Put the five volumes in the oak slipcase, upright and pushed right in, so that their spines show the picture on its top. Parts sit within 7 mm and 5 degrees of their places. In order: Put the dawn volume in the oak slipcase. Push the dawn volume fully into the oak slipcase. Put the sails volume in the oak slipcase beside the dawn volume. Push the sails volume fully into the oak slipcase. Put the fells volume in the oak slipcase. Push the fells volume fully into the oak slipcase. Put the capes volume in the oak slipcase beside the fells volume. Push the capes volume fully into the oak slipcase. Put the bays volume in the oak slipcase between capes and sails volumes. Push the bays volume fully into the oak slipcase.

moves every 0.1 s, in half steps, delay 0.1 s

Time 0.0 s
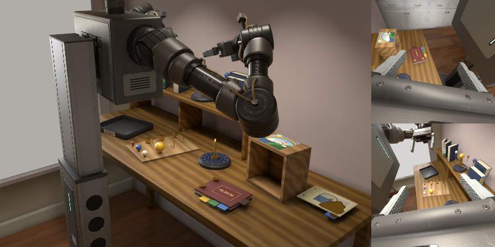C521 R524563587456529585587489548110e540583478 L475574650526547416404507474110e415577741

hold
R500494500 L500494500
R500480500e500482500 L500480500e500482500
R500462500e500464500 L500462500e500464500
R500448500e500450500 L500448500e500450500
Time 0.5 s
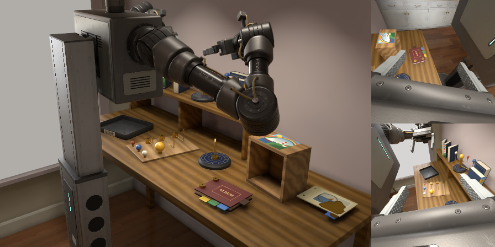C521 R525560587456529585587489548110e541582478 L475572650526547416404507475110e415576741

R498444499e502446501 L498446499e502448501
R498444499e502446501 L498444499e502446501
R500454500e498452499 L500452500e500452500
R500468500e496464498 L500466500e496462500
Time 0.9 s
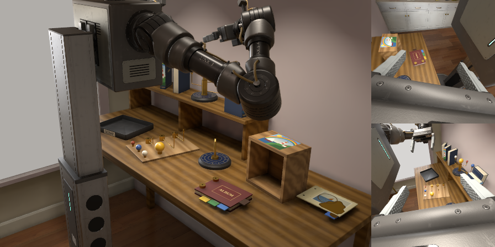C521 R524549586456529585587489548110e541571478 L475561650526547416404507474110e415565741

Re495484498
hold
hold
hold
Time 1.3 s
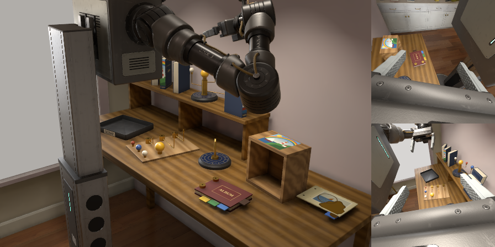C521 R524547586456529585587489548110e540567478 L475558650526547416404507474110e415560741

hold
R510512507496508514500
R522530514491516529500
R539552525486528549500
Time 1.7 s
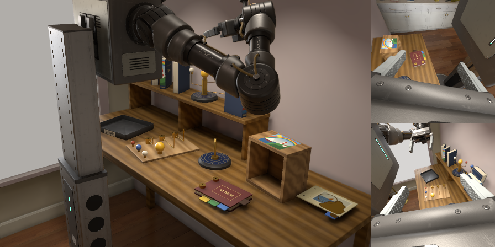C521 R525548587457528586589495546110e540567478 L475558650526547416404507474110e415560741

R550564530482536562500
R557574535479542570500
R558576533478542571500
R558580533480542572500
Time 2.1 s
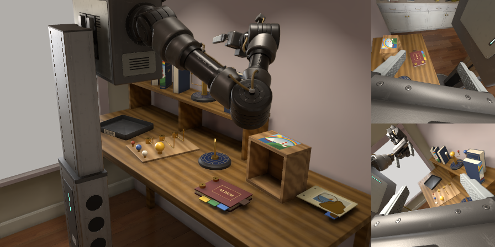C521 R535561593469522592590537522110e536577479 L475558650526547416404507474110e415560741

R557580530480542572500
R556580528481544570500
R554584520484546569500
R550588512486548568500
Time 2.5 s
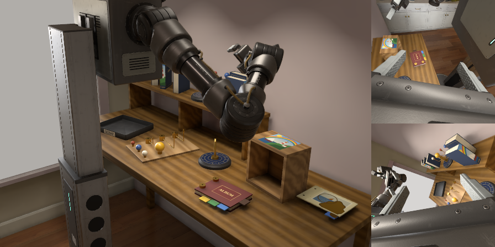C521 R547577599485522596562578492110e531587482 L475558650526547416404507474110e415560741

R547592504486548568500
R543594493488552565500
R541602483488556565500
R533606471491560562500
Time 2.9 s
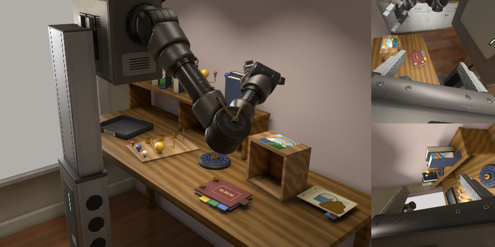C521 R556596599507528596514595471110e523596483 L475558650526547416404507474110e415560741

R529608461493562558500 L500500500
R523610449494564552500e402548497
R519610440494564548500e398546502
R512610435495564544500
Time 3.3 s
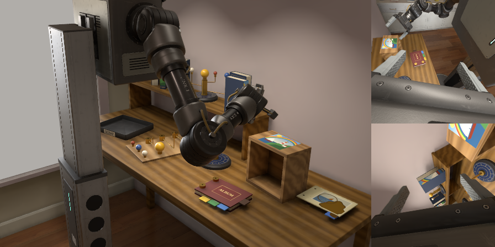C521 R561617591532540586464589472110e507605482 L475558650526547416404507474110e415560741

R511612432496564542500
R510612430496564542500
R510610430496564542500
R508610429496564542500
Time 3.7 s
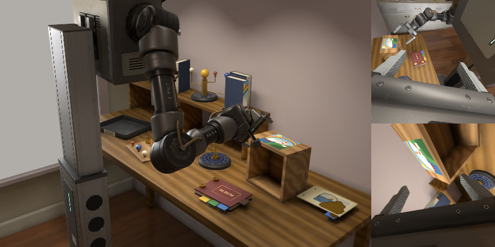C521 R563639577551554566432573494110e487613484 L475558650526547416404507474110e415560741

R505610432495564544500
R502610442496566547500
R498606462500568548493
R492596494504568550500
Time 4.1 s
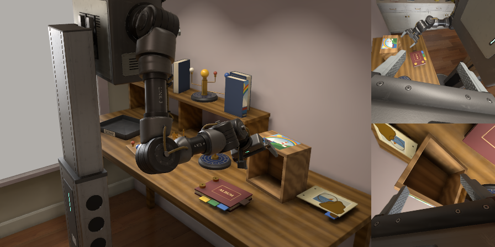C521 R564661565556572541417549527110e476618491 L475558650526547416404507474110e415560741

R485584528506568549486e491552617
R478568567509568548500
R470558590511566547495
R471552592512558541500
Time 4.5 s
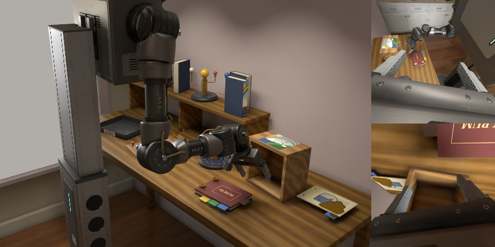C521 R561677572543587522428519566091e474628512 L475558650526548416404507474110e415560741

R472558580511548534500
R480564548505530522500
R486566522503516512500
R489560504
